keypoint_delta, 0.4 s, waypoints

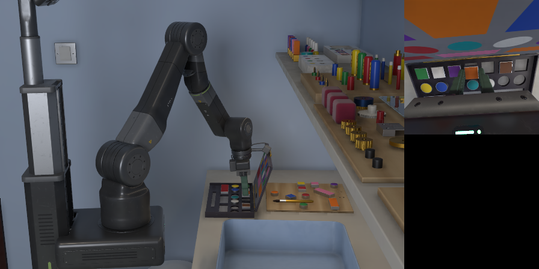R 139 688 1859, 9 100 -1, -6 0 -100, 27. Base. Camera 731, 0 25 97, 100 2 0

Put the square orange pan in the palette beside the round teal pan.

R500510500499501474502501527 B500500500
